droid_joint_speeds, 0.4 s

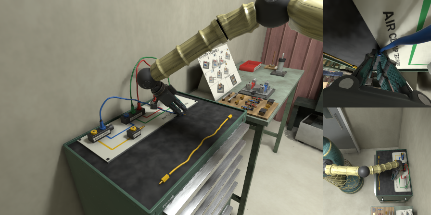R joints 110 18 33 68 -66 -92 -17, 856 -333 37, -35 -55 -76, 77 -63 10, 12. Torso joints 732. Base. Camera 427 380 486, 53 -71 -47, -81 -59 -3

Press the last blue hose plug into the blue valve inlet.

[0.16, 0.06, 0.03, 0.09, 0.09, 0.06, 0.15, 1.00, 0.001, 0.000, 0.000, 0.000]
